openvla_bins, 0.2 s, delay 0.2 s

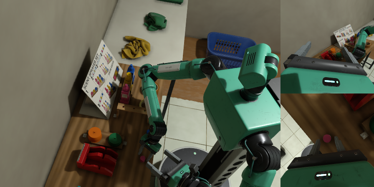R 22 350 1486, -34 79 51, -77 -55 33, 50. L 72 260 1051, -72 -51 47, 64 -24 73, 110. Camera 1426, 9 -60 -79

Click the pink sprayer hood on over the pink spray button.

127 132 130 128 128 128 116 128 128 128 128 128 128 255
